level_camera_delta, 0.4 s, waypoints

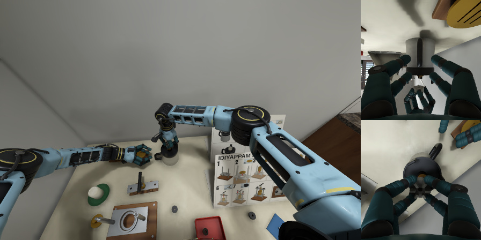R -62 561 366, 0 100 -1, -74 1 67, 10, tips 20 -14 128, 19 13 128, -19 12 128, -19 -15 129. L -185 645 340, 84 50 21, -24 0 97, 35, tips 18 25 131, 19 -25 131, -19 -25 131, -19 25 131. Base. Head -6 46. Camera 734, 0 72 70, 100 0 0

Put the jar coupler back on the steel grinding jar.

R500515502501499500490t499524487i500463473m500465475r500538472 L500500500i500500500r500500500 B500500500
